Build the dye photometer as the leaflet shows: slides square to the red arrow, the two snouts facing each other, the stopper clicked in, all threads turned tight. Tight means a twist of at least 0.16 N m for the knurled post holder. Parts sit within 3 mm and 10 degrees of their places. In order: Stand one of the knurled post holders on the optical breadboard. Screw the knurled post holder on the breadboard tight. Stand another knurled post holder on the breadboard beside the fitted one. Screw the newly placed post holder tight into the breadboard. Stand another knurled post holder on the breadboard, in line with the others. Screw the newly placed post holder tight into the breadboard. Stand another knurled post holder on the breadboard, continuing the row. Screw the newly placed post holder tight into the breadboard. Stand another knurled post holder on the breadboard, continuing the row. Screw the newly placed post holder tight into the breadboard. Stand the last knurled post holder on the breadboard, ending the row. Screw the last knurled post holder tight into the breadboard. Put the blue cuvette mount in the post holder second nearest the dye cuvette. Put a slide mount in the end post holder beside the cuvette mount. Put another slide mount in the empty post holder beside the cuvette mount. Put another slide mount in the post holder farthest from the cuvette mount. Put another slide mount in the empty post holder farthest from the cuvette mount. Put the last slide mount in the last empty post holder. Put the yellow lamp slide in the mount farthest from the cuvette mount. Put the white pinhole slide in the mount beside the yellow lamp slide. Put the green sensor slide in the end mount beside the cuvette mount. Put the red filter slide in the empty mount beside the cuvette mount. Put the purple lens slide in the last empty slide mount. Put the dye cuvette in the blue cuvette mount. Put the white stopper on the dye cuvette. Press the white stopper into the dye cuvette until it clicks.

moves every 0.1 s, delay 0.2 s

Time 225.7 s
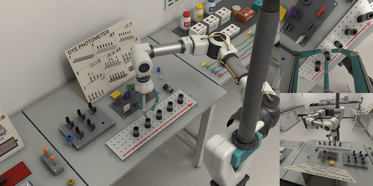C548 R510830518508599492589489456042t500473699i524513699m476514699e589763552

R520501535490439503500
R520501535489439504500
R521501535488439504500
R521501535488440505500
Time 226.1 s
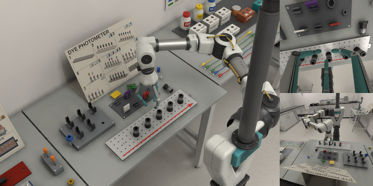C548 R517831529512599488597490522042t500473699i524513699m476514699e596765554

R521500535488440506500
R521500534487440506500
R520500535486440506500
R520501535486440507500e510500502
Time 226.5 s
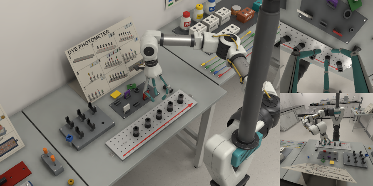C548 R523831541516597485564502577042t500473699i524513699m476514699e601766555

R520501535485441508500e509499502
R521501534485441508500e510491501
R521501534484441509500e506492501
R520502534484442509500e503494501
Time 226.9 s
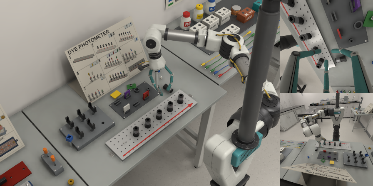C548 R530832552520596481504519598042t500473699i524513699m476514699e605766555

R519508531484447509500
R516513527486455508500
R511512517491470505500
R506507508495483503500
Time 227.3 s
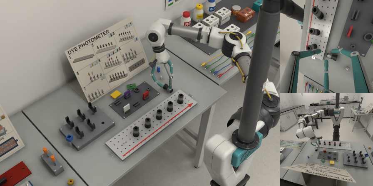C548 R536834563524595478446532578042t500473699i524513699m476514699e606765556

hold
hold
hold
hold
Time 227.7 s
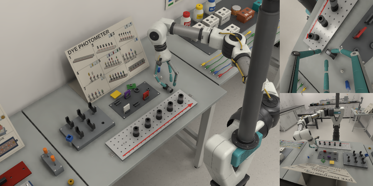C548 R539836566525594476430534563042t500473699i524513699m476514699e606766556

R501508497
R503516496
R505522494
R506521494
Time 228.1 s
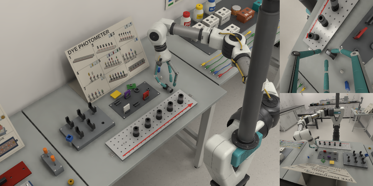C548 R539838566525594477430534563042t500473699i524513699m476514699e606767556

R505519494
R505517495
R504511496
hold
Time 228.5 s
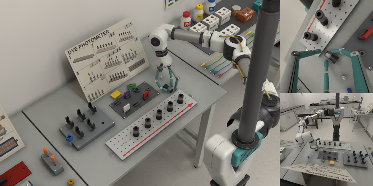C548 R540845564525594477430534563042t500473699i524513699m476514699e608770556

hold
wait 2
Rt500500501i497499500m504498500
hold
Ri497499500m504498500
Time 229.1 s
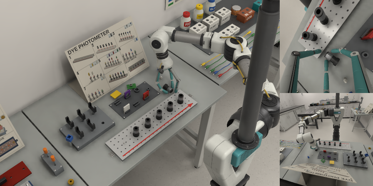C548 R541847564525594477430534563042t500473699i524513699m476514699e609771556

Ri497498500m504498500
Ri497498500m504498500
Ri497498500m504498500
Ri496498500m504497499
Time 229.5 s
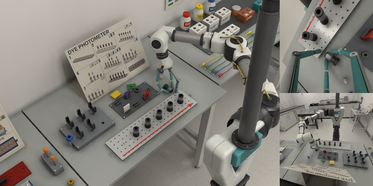C548 R541847564525594477430534563035t500472700i520511699m482511699e609771556

Rm505497499
hold
Ri496499499
Ri495499499m504500499
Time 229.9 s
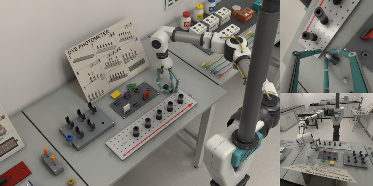C548 R541847564525594477430534563032t500472700i519510700m484508699e609771556

hold
hold
R500490499m503501499
R500482499i495498499
R499474499
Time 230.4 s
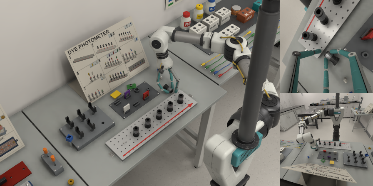C548 R541847564525594477430534563032t500472700i519510700m485508699e609771556

R499472498502500501500m504499499
R497473495506500506500i496499499
R494478492512500512500i497500499
R492489488517500518500
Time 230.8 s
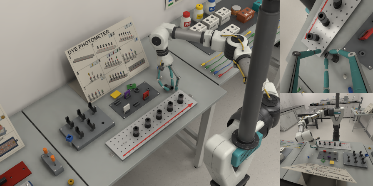C548 R541840564525594477430533563031t500472700i518509700m484509699e610767556

R490498487520500522500
R492501489516500518500
hold
hold
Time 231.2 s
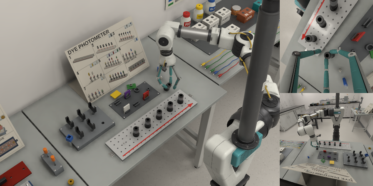C548 R537837562506600495426508567031t500472700i518509700m484509699e623766557

R498499498
hold
hold
R500503498
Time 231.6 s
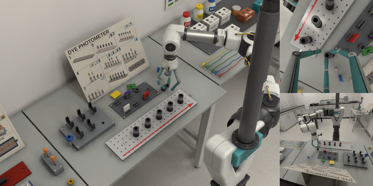C548 R536838562500600500426500567031t500472700i518509700m485509699e625766557

R500507498
R501510499
R500509499
R498506501
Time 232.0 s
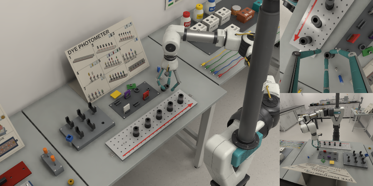C548 R536839562500600500426500567031t500472700i518509700m485509699e625767557

R495502503
R493501506
R491501507
R491501507
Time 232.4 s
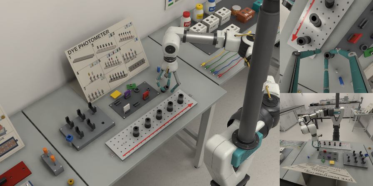C548 R535841562500600500426500567031t500472700i518509699m485508699e624767557

R492501506
R494501504
hold
hold
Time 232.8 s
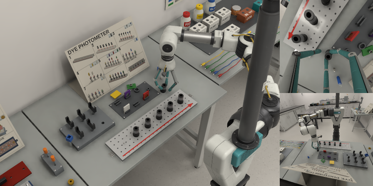C548 R532842565500600500426500567031t500472700i518509699m485508699e621768557

hold
hold
Ri498500500m502500500
R500498499i500500501m501500500
Rt500499500i501501500m499500500
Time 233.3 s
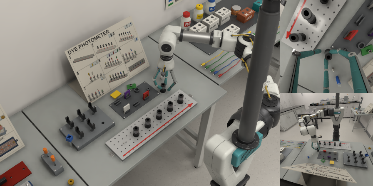C548 R532842565500600500426500567031t500472700i518509699m485508699e621768557

Rt500498500i502501500m499501500
R499498500t500497500i502501499m498502500
R497498501t500497500i503502500m497502500
R496498502t500496500i507504500m491505500
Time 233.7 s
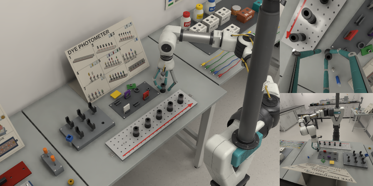C548 R532842565500600500426500567034t500471700i520510700m483509699e621768557

R495499502t500499500i506504500m492505500
Rt500501500
hold
Ri500501500
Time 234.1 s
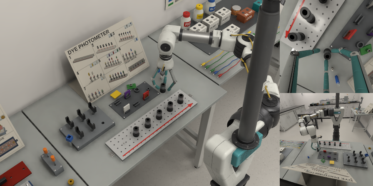C548 R531842566500600500426500567048t500468700i526514700m475514699e619768557

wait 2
R499498499t500506500i496498500m504498500
hold
Rt500506500i496498500m504498500
Rt500506500i496498500m504498500
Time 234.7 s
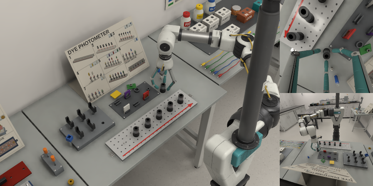C548 R530842567500600500426500567043t500473700i524514699m476514699e619768557

Rt500506500i496498500m504498500
Rt500506500i496498500m504498500
Rt500506500i496498500m504498500
Rt500506500i496497500m504498500
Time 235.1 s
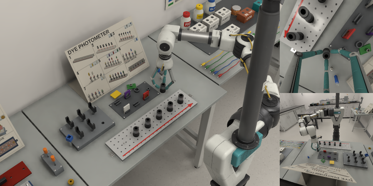C548 R530842567500600500426500567030t500481700i519511699m481511699e619768557

Rt500506500i496497500m504498500
Rt500501499i500499500m504497500
Rt500506498i494496498m506496498
Rt500511496i487493495m512493495
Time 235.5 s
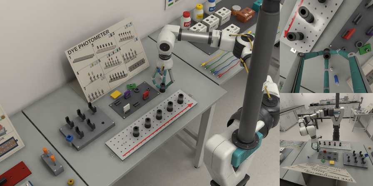C548 R530842567500600500426500567022t500485700i517510700m484510700e619768557

R500496498i487493495e500496500
R500483498
R497468494500498500500m512493496
R489465479500493500500
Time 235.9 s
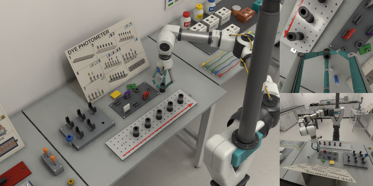C548 R530841567500600500426500567020t500487699i515509699m485509699e619766557

R479469462500488500500
R471478448500483500500
R467483442500481500500
R466486439500480500500
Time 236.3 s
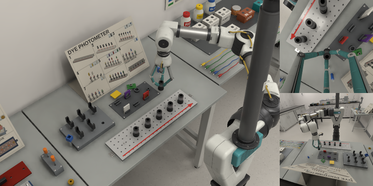C548 R525831558500600500419500559020t500487699i515509699m485509699e614763557

R466488439500480500500
R466488438500480500500
R465488438500480500500
R466488438500480500500e453492488
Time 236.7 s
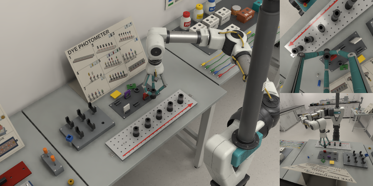C548 R515827539500600500408500540020t500487699i515509699m485509699e602761555

R466488438500480500500
R466488438499480500500
R466488438499480500500
R466488439499479500500
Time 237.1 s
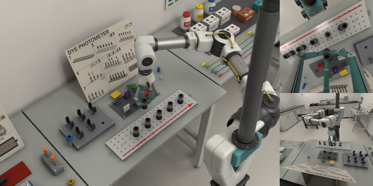C548 R504824520500600500402500519020t500487699i515509699m485509699e587759551

R466488439500479501500
R466488438500480501500
R466489438500480501500
R467495442500481501500
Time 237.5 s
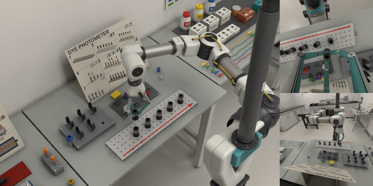C548 R493821501500600500400500497020t500487699i515509699m485509699e571757543

R471504448500483501500
R479518462500488500500
R488530477500493500500
R495538489
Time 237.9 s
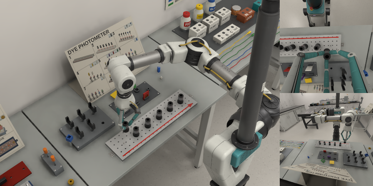C548 R484821484500600500402500478020t500487699i515509699m485509699e557757534

R499539495
R500529498
hold
R500506499
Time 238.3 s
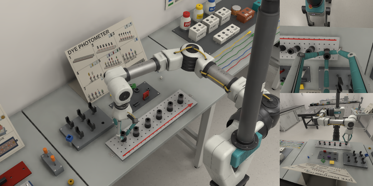C548 R482833482500600500403500475020t500487699i515509699m485509699e556763532

hold
Rt500509497m513492495
hold
hold
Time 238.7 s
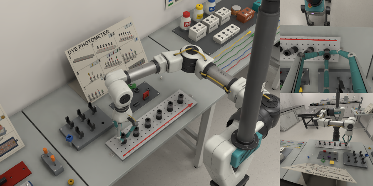C548 R482835482500600500403500475020t500487699i515509699m485509699e556764533

hold
R501500498501498500500
R501501498501496501500
R502502498502495501500
R502502498502495501500
R502504498501496501500
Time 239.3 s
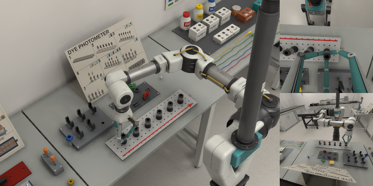C548 R483835482499600500404499472020t500487699i515509699m485509699e556764533

R501505498
R500506498
R500506499
hold
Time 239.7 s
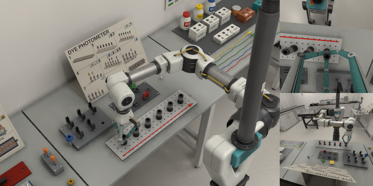C548 R483837482498600501405499469020t500487699i515509699m485509699e556765533

R500502499
hold
hold
R500500498500522499500
R499500497500543499500
